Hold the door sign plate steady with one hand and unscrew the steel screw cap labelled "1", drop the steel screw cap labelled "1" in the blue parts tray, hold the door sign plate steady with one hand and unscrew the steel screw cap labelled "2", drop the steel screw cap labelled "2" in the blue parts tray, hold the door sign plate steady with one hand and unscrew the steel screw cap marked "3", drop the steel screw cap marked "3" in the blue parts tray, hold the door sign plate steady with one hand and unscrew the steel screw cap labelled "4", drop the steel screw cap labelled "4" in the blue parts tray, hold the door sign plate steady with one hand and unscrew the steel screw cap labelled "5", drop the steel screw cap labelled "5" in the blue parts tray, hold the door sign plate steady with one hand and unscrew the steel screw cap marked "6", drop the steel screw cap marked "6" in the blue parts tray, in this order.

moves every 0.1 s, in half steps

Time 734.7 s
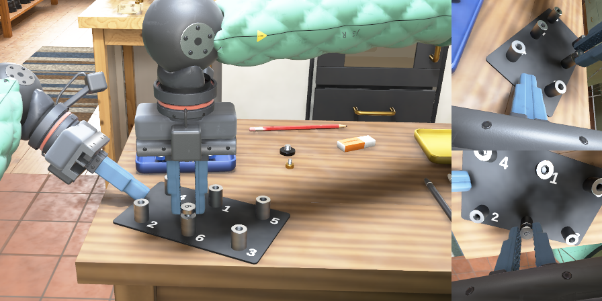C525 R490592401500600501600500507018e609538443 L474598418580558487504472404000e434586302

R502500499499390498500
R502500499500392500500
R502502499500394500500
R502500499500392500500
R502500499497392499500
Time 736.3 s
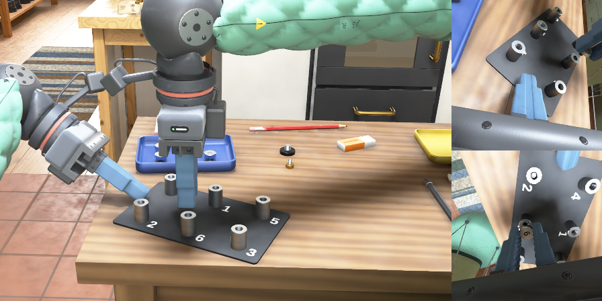C525 R490589401500600500503500600018e609537443 L474598418580558487504472404000e434586302

R505474555
R508476583
R510482609
R508490623
R508500628e521494501
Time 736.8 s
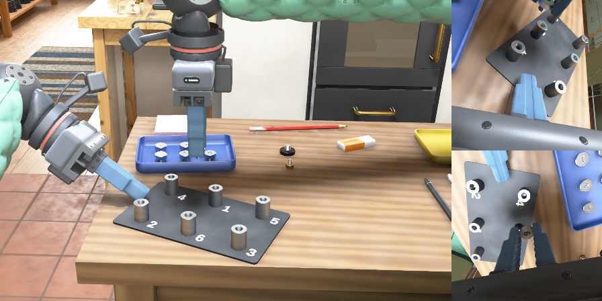C525 R492583427500600499503501600018e616536443 L474598418580558487504472404000e434586302

R508506619e512510501
R508506579e505538502
R505504531e494534501
Re494514501
hold
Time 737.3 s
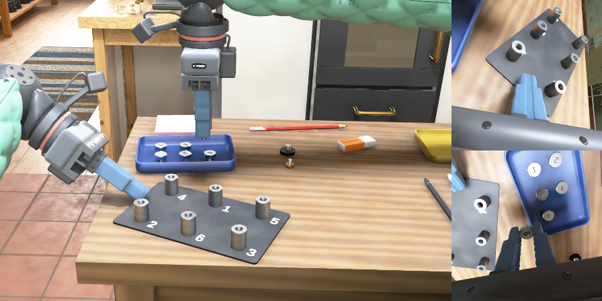C525 R493584440500600500503500600018e618541443 L474598418580558486504472404000e434586302

L504508498
hold
hold
R503502514498512501500
R505504531499524503500
R505512555501538502500
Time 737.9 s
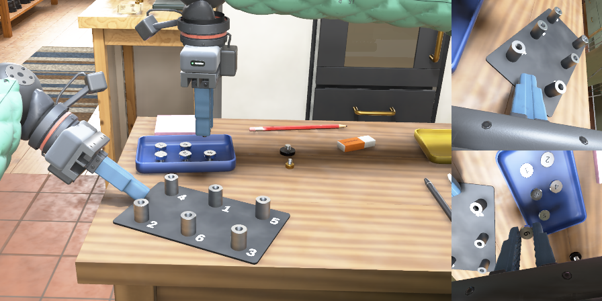C525 R493584443500600500512500599018e619541443 L474598418580558487504472404000e434586302

R506522571500550500500
R505538569500556500500
R505550551500554500500
R504546527501544502500
R503532510501532502500
